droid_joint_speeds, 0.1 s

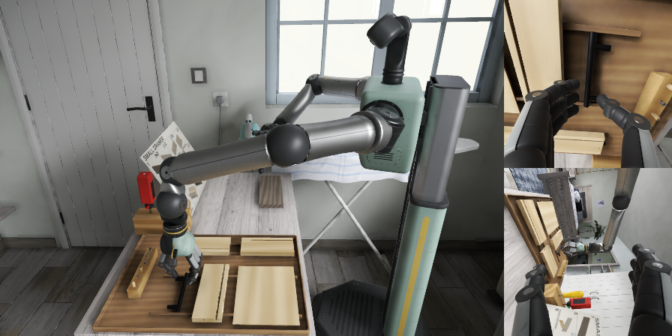R joints 91 34 -122 102 28 34 83, 473 111 241, -19 98 1, 1 0 100, 126, tips 0 -75 145, 23 74 147, 0 74 147, -23 74 147. L joints 108 61 -133 61 -69 22 -69, 531 605 60, 1 -4 -100, 94 34 0, 26, tips 0 22 145, 23 -21 147, 0 -21 147, -23 -21 147. Torso joints 692. Base. Camera 76 1222 725, 33 -84 -42, -93 -36 -2

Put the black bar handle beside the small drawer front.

[0.04, 0.01, 0.01, 0.03, -0.01, -0.01, 0.02, 0.00, 0.000, 0.000, 0.000, 0.000, 0.000, 0.000, 0.000, 0.000, 0.000, 0.000, 0.000, 0.000, -0.42, 0.05, 0.54, -0.12, -0.08, -0.18, -0.14, 0.80, 0.000, 0.000, 0.000, 0.000, 0.000, 0.000, 0.000, 0.000, 0.000, 0.000, 0.000, 0.000, -0.019, 0.000, 0.000, 0.00]
